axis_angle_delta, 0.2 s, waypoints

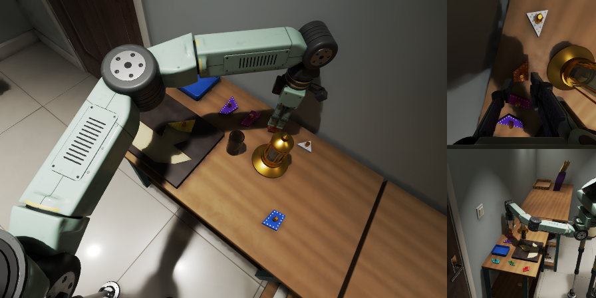R 749 -354 63, 0 0 -100, -100 5 0, 34. Base. Camera 304 -237 603, 48 2 -88, 23 -97 10

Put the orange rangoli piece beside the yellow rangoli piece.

position: 0.0 -0.5 -2.2; rotation: -0.63 -0.24 0.74 0.1
base: 0.0 0.0 0.0
